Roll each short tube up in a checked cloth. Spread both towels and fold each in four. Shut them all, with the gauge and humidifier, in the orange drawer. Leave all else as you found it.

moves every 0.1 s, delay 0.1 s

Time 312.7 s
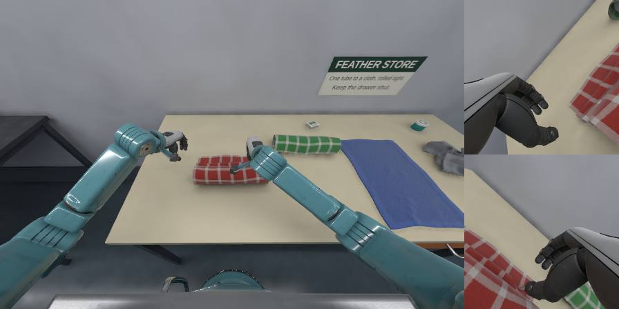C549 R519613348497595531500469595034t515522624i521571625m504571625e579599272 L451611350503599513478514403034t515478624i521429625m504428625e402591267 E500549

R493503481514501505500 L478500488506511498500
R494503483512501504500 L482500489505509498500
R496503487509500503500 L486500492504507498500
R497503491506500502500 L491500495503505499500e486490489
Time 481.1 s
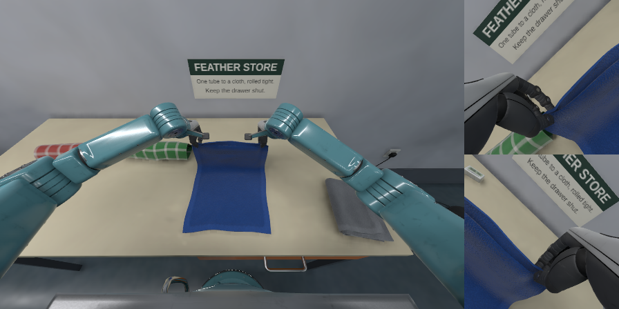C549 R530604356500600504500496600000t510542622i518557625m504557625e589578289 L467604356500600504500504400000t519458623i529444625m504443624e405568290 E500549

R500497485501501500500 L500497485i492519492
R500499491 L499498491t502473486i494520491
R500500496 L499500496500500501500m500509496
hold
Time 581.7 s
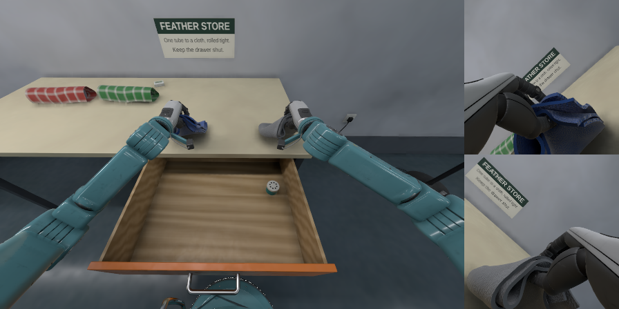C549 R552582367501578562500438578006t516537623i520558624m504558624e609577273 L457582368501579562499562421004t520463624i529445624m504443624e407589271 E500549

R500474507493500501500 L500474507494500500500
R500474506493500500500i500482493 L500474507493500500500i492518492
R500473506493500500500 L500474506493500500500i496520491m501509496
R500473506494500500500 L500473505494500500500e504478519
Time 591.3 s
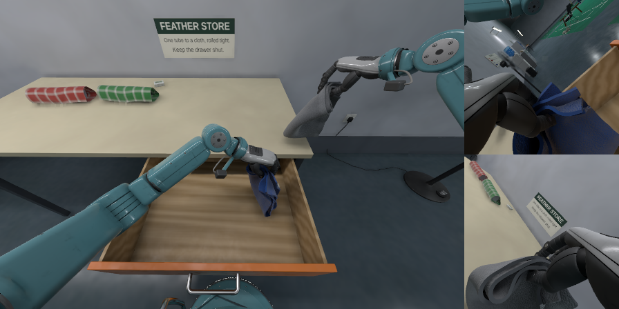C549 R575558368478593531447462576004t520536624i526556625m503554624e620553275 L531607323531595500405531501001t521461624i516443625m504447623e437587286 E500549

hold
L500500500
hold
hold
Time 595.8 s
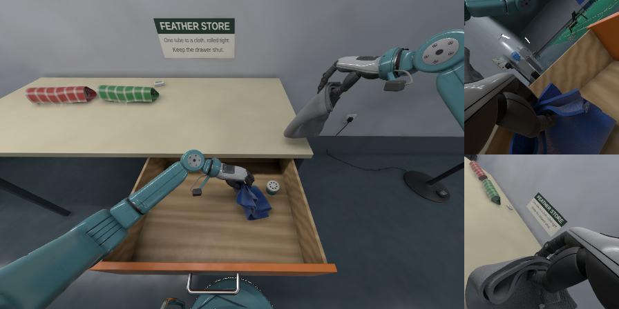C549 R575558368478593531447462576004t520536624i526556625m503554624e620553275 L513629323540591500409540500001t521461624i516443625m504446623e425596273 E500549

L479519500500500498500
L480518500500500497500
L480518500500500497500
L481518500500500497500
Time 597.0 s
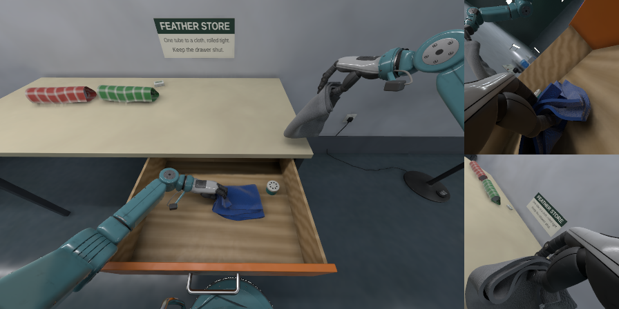C549 R575558368478593531447462576004t520536624i526556625m503554624e620553275 L490650323552585500415552500001t520461624i516442625m504446623e421601264 E500549

L491508501500500500500
L493508500
L494506500
L496505500500500500500
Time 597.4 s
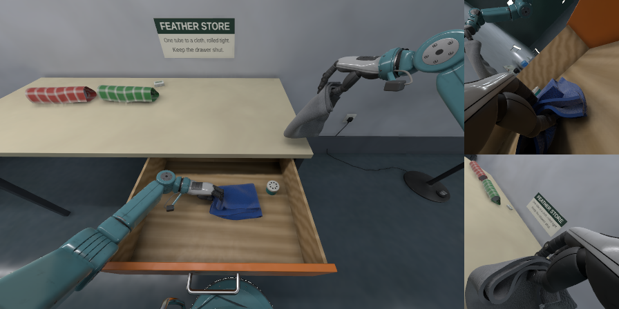C549 R575558368478593531447462576004t520536624i526556625m503554624e620553275 L487653323553585500415553501002t520461624i516442625m504446623e421601265 E500549

L497504500i504521491
L498504500
hold
L499503500499500501500
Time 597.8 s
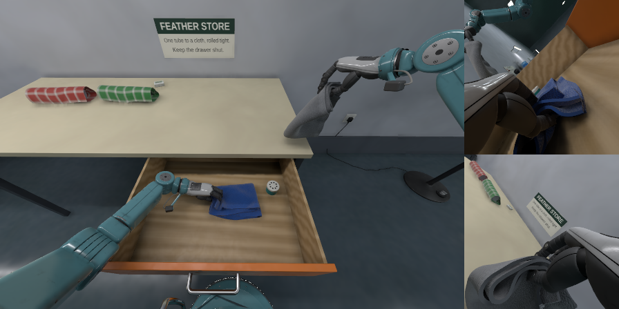C549 R575558368478593531447462576004t520536624i526556625m503554624e620553275 L486654323553584500416553501002t520461624i516442625m504446623e421601265 E500549

hold
hold
L500500500500500500500
hold
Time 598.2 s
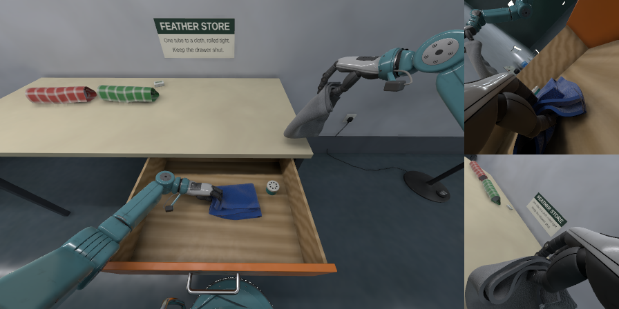C549 R575558368478593531447462576004t520536624i526556625m503554624e620553275 L486654324554584500416554501002t520461624i516442625m504446623e421601265 E500549

hold
hold
L500500500500500500500
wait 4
L499503499499500502500t498474488i504519492m500506498
L498505499t497487495i504512496m500501500
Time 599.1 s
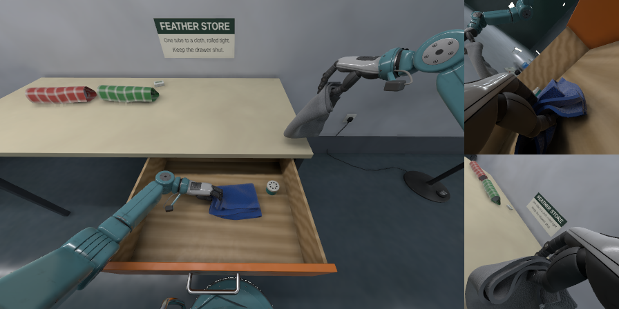C549 R575558368478593531447462576004t520536624i526556625m503554624e620553275 L486654323554584500416554501002t520461624i516442625m504446623e421601265 E500549

L498504499499500502500t494504500i503498500m500493502
L498503499499500502500t493504500m500496501
L499502499500500502500t492509500i501493500m500490502
Lt494505500i501497500m500495501
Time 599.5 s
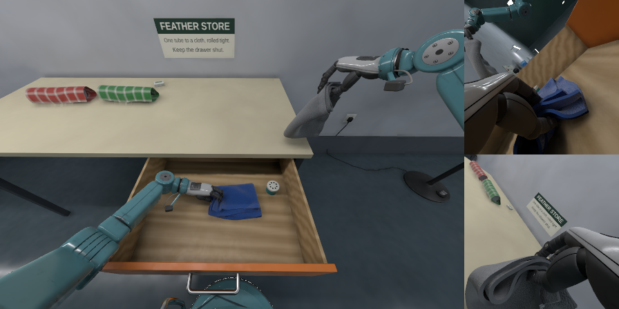C549 R575558368478593531447462576004t520536624i526556625m503554624e620553275 L485655323553585499415553500010t519465624i521440626m504441625e421600265 E500549

L499501499500500502500t495510500i500492500m500490501
L498501500t496508500i500495500m500495500
L498500500t497514500i500490500m500490500
L498500500t498511500i500494499m500495499
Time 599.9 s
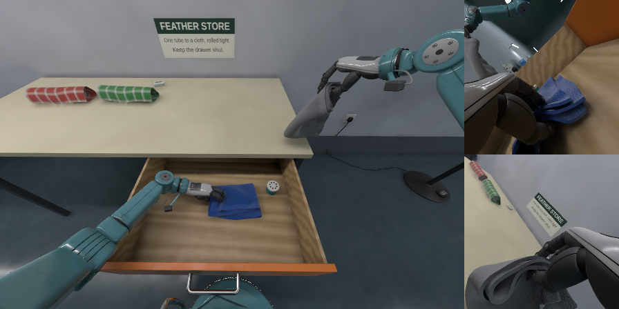C549 R575558368478593531447462576004t520536624i526556625m503554624e620553275 L485655323551586500414551500023t514471624i521433625m504432626e420600265 E500549

L498499500500500501500t500514500i500493500m500494500
L497500500t501512500i500498500m500499500
L497500499500500501500t501513500i500498500m500499500
L496500499500500502500t502511501
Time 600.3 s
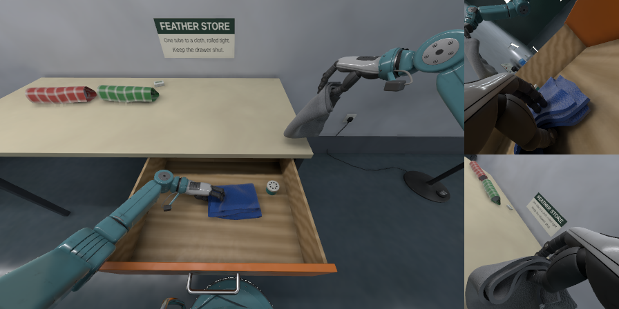C549 R575558368478593531447462576004t520536624i526556625m503554624e620553275 L484654323550586500414550501040t513480623i521425625m504425625e419600264 E500549

L493501499500500503500m500499500
L490502500499500503500t501505501m500501500
L487502500499500503500t501494500i500504500m500502500
L485501500500500504500t501487499i499508499m500504499
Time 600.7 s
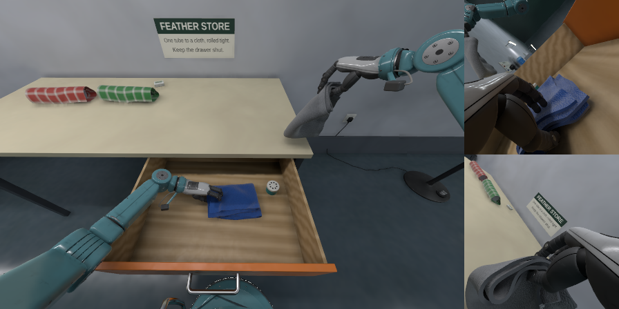C549 R575558368478593531447462576004t520536624i526556625m503554624e620553275 L481653323548588499412548500044t515484624i521424625m504425625e417600264 E500549

L485500499500500504500t500500501i500499500m500498500
L487499500500500503500
L489500500500500503500i500495501m500496501
L491499500500500504500t500503500i500497500
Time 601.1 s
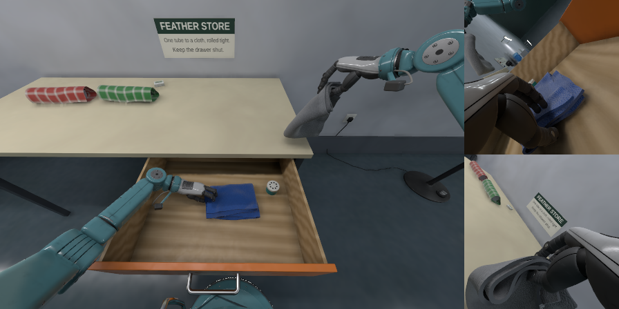C549 R575558368478593531447462576004t520536624i526556625m503554624e620553275 L475654323543590499410543500040t515480624i521426625m504424625e414598263 E500549

L494496500500500504500i500499500m500499500
L495492500500500504500t500501500i500499500
L497488500500500505500
L498484500500500505500t500501500i500499500
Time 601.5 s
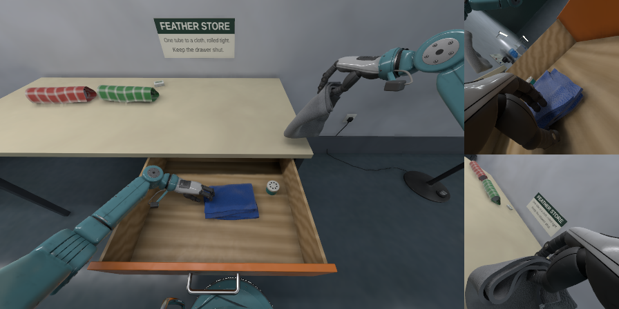C549 R575558368478593531447462576004t520536624i526556625m503554624e620553275 L472652323538593499407538500045t515483624i521424625m504422626e410597263 E500549

L498481500500500504500
L499481500500500504500
L500488500
L500496500
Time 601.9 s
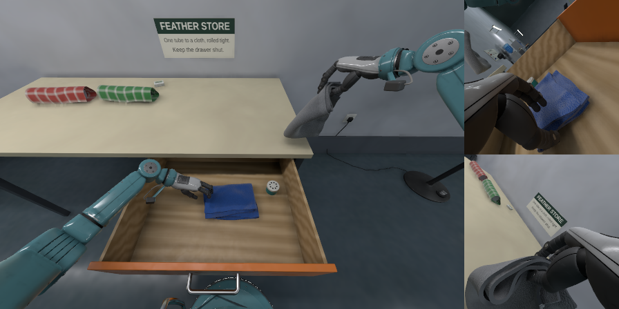C549 R575558368478593531447462576004t520536624i526556625m503554624e620553275 L471645323531595500405531500046t515484624i521423625m504422625e406595263 E500549

hold
hold
R496499493500497500500 L498493500500498500500t500501500i500499500m500499500
R491498485499494500500 L496484500500496500500t500503500i500497500m500498500
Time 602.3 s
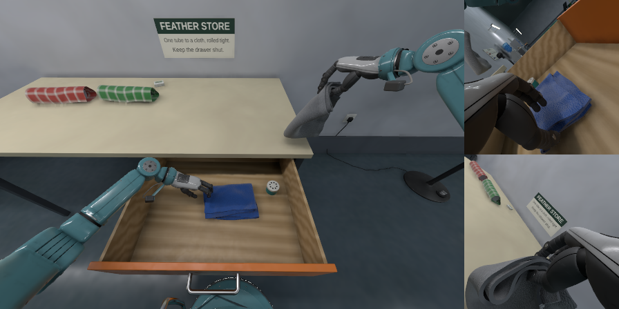C549 R575558368478593531447462576004t520536624i526556625m503554624e620553275 L471643323531595500405531500046t515484624i521423625m504422625e406594263 E500549

R485498478499490499500 L493476500500494500500m500498500
R481498474499487499500 L491472500500492500500m500498500e480490493
R478499472498486500500 L490470501500492500500t501503500i500497500m500497500
R478498472498486500500 L490470500500492499500
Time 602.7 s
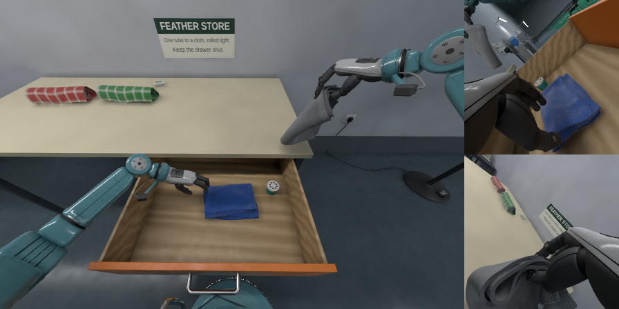C549 R568557358475593526436464567004t520536624i526556625m504554624e621554273 L468633323530595503405530491051t515486624i521420625m504420625e400592260 E500549

R478498473498485500500 L490472501500492499500t500504500i500496500m500497500
R477499474498485500500 L489474501500491500500t500502500i500498500
R476500475498487500500i494480491 L489475501500491500500t500504500i500497500m500497500
R475500476498488500500 L488476501500490500500t500502500
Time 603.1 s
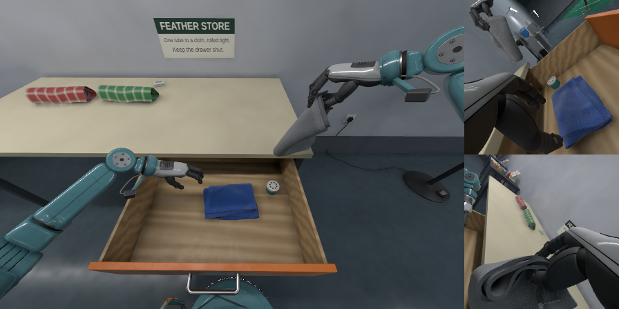C549 R558556346470594518423465553004t520536624i525556625m504553624e621555272 L463621324530595507407530479058t515490624i521416625m504416625e392587257 E500549

R474500476498490499500 L487477503500489500500t500504500i500497500m500496500
R472501476498491499500t500533484 L486478505500487500500t500502500m500498500
R471501476498492499500i498479490 L485479506499487500500t500503500i500497500m500497500
R471502477498492499500 L484479507499487501500
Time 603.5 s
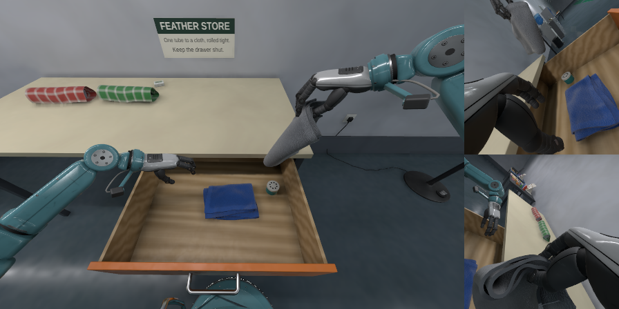C549 R547557336469595511416468543003t519536624i521556625m504552624e620556273 L457611325528595512412530463065t515493624i521413625m504413625e386582254 E500549

R470502478498493499500e494499508 L484479509499487501500t500503500i500497500m500497500
R469503478498493499500 L484480510500486501500
R469503478498492499500 L483481511500486501500t500503500i500497500m500497500
R470503479498492499500 L483482512499487501500
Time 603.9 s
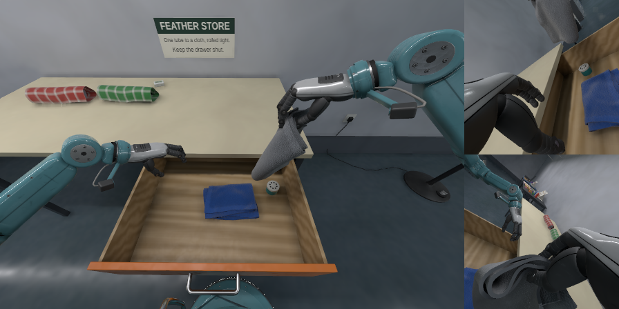C549 R534558326470595506411470534003t519536624i522556625m504552624e617556277 L450602329524596516421529446071t515496624i521410625m504410625e382577252 E500549

R470504480498492499500 L484483513499487501500t500504500i500497500m500497500
R470505480498492499500 L485483513500487501500t500503500
R471504481499492499500 L486484512500487501500t500503500i500497500m500497500
R473504482499493499500 L487485512500486501500t500502500m500497500
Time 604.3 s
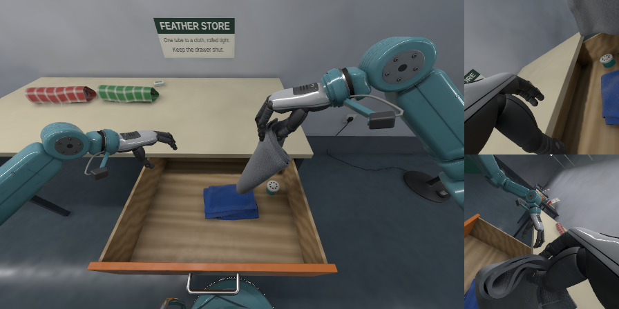C549 R521560317472596500407473524003t520536624i522556625m504552623e611557282 L443595335519596519433527431078t515500624i521407625m504407625e379573252 E500549

R474505483498494499500 L489486512499487501500t500502500i500498500
R475506484498494499500 L491487512499488500500t500502500i500498500m500498500
R475506484499495499500 L492487513499488500500
R476507484499496499500 L492487513499489501500
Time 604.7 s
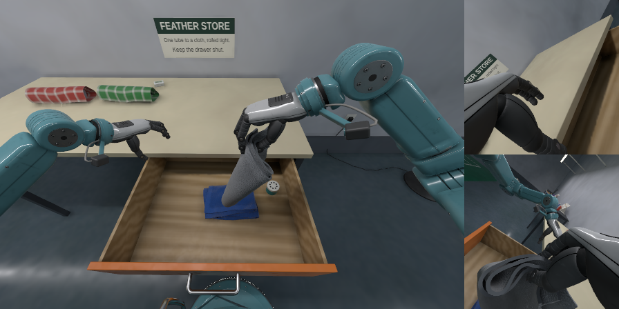C549 R510562309474596495405475516003t520536624i522556625m504552623e604559287 L439589340515597521447525419083t515503624i521404625m504404625e379571254 E500549

R476509484499497499500 L492487514499489501500
R476510484499498500500 L492488516499489501500t500501500i500499500m500499500
R476511484499498500500 L492488516498489501500
R476512485499497499500 L493488516498489501500m500499500
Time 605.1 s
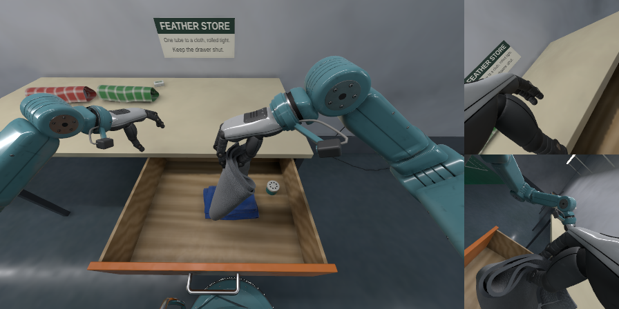C549 R500566302475597493404476513003t520536624i522556625m504552623e597560291 L435584347510597521460523411085t515504624i521403625m504403625e382571260 E500549

R477514485499497499500 L493488516499489500500
R478514486499497499500 L494489516499490500500t500501500i500499500m500499500
R479514487499497500500 L495491515499490501500
R481515488499498500500 L495491514499489501500m500499500
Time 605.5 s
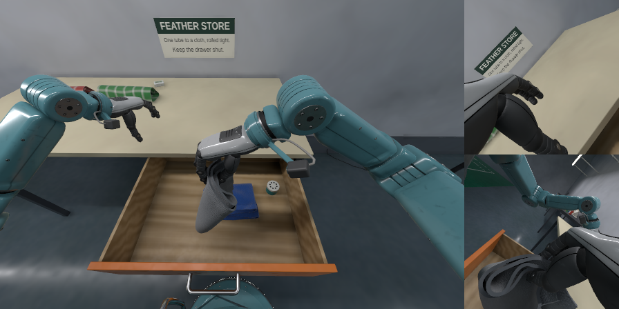C549 R490572296477597491403478509003t520536624i522556625m504552623e589563294 L432579353506598520475521405087t515505624i521402625m504402625e385570267 E500549

R483516489499498499500 L495492512499489501500
R484516490499497499500 L496494510499489501500m500499500
R486516492499497499500 L498495507499489501500
R488516494499498499500 L499497505499490500500
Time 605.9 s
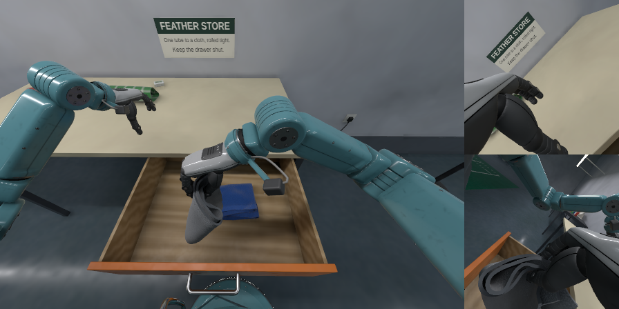C549 R483579292478597488402479506003t520536624i522556625m504551623e583567295 L430576358502598519491519402088t515505624i522401625m504401626e389569273 E500549

R490515495499498500500 L499498503499493500500
R492516496 L500500501499496500500
R493517496
R494518497
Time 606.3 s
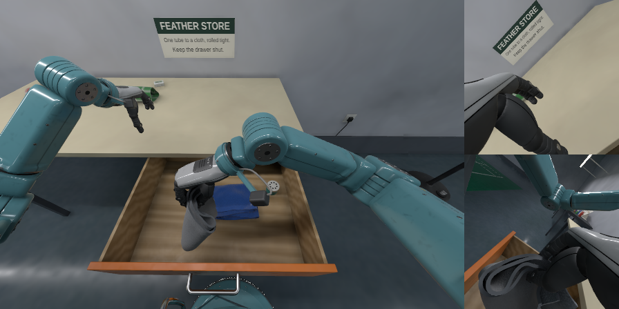C549 R479586289479597487402479504003t520536624i522556625m504551623e579571294 L430575359500598517500517402088t515505624i522401625m504401625e392568276 E500549

R494518497
R495519497
R495520498
R496520498
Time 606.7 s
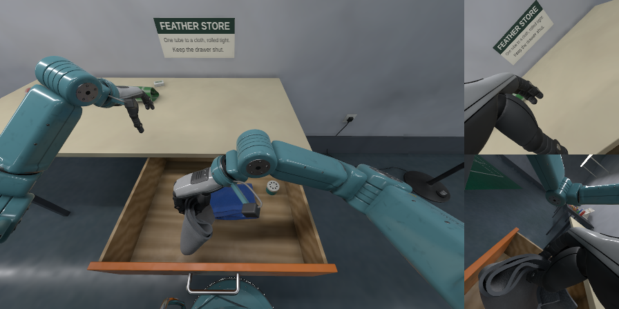C549 R476594288479597487402479504003t520536624i522556625m504551623e578576292 L430575359500598517500517402088t515505624i522401625m504401625e392568276 E500549

R497519499
R499516499
R500512500
R500509500
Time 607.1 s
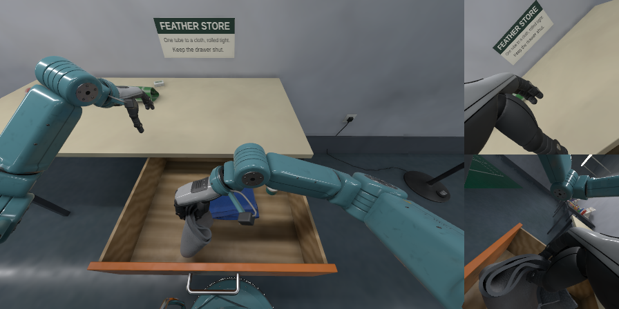C549 R475601288479597487402479504003t520536624i522556625m504551623e578580289 L430575359500598517500517402088t515505624i522401625m504401625e392568276 E500549

hold
R500501500500500499500
R500500500
hold
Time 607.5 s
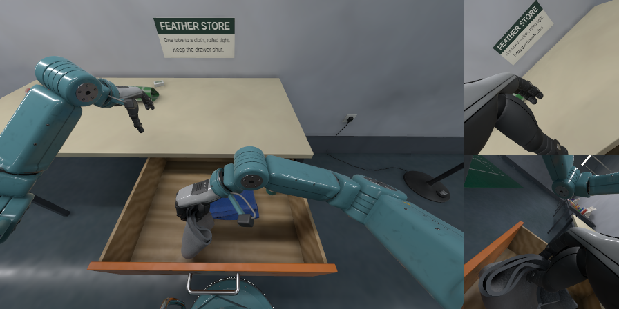C549 R475603288479597487402480504003t520536624i522556625m504551623e578581288 L430575359500598517500517402088t515505624i522401625m504401625e392568276 E500549

hold
hold
hold
hold
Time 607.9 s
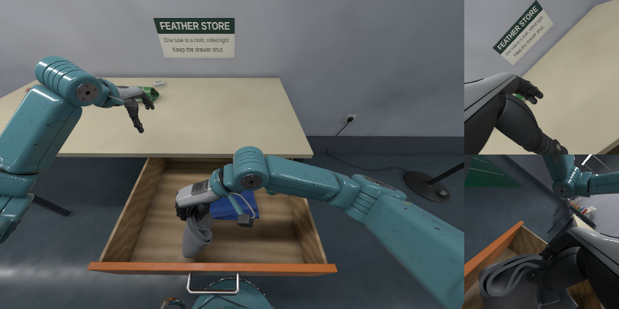C549 R475603288479597487402480504003t520536624i522556625m504551623e578580289 L430575359500598517500517402088t515505624i522401625m504401625e392568276 E500549

hold
hold
hold
hold
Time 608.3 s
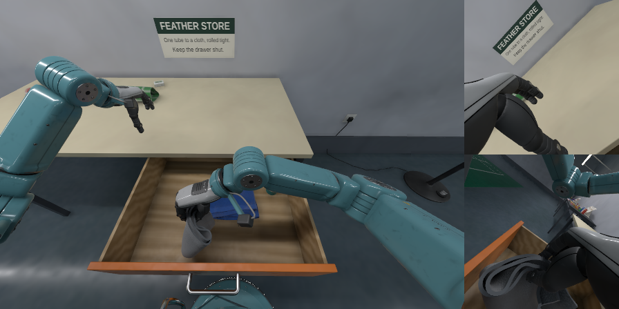C549 R475603288479597487402480504003t520536624i522556625m504551623e578580289 L430575359500598517500517402088t515505624i522401625m504401625e392568276 E500549

hold
hold
hold
hold
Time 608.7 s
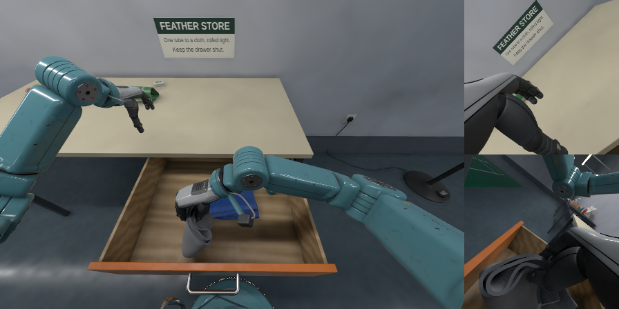C549 R475603288479597487402480504003t520536624i522556625m504551623e578580289 L430575359500598517500517402088t515505624i522401625m504401625e392568276 E500549

hold
hold
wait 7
R501503500
R502507500
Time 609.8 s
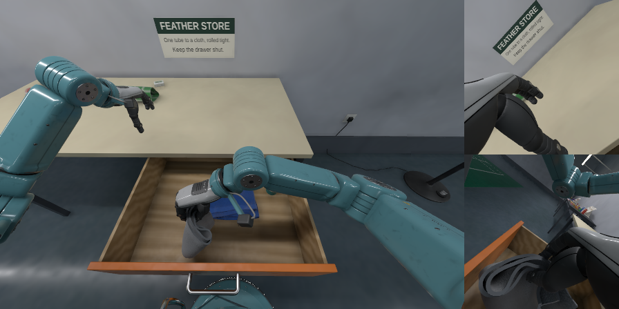C549 R475603288479597487402480504003t520536624i522556625m504551623e578580289 L430575359500598517500517402088t515505624i522401625m504401625e392568276 E500549

R504511500500500501500e507502496
R505514499
R507516499500500501500
R508517499
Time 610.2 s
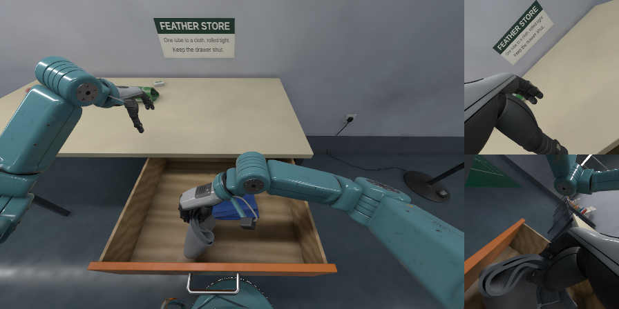C549 R476608288478597487402479504003t520536624i522556625m504551623e580582287 L430575359500598517500517402088t515505624i522401625m504401625e392568276 E500549

R509516499
R510516499500500501500
R512517499
R514518500
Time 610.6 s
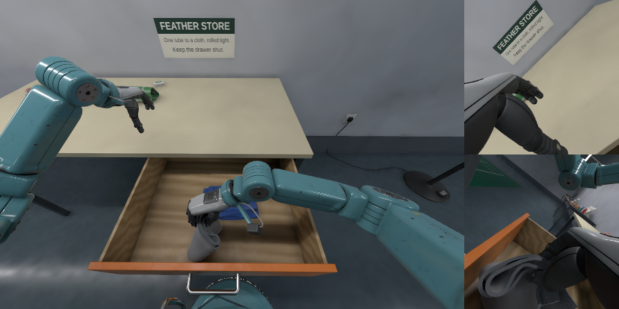C549 R480615287477597487403478504003t520536624i522556625m504551623e585585283 L430575359500598517500517402088t515505624i522401625m504401625e392568276 E500549

R517518499
R519519499
R521519499
R521519500499500501500
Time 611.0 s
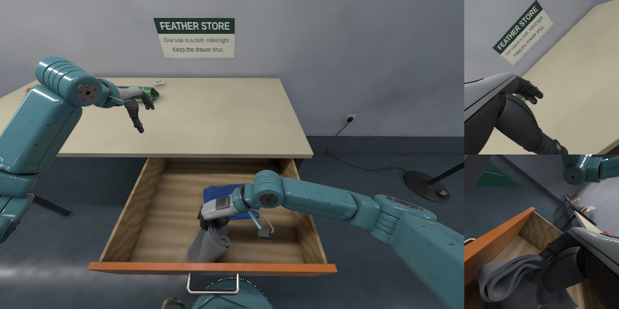C549 R487623287477596487403477504003t520536624i522556625m504551623e591586278 L430575359500598517500517402088t515505624i522401625m504401625e392568276 E500549

R521519499
R521518500
R520518500
R518518500501500500500
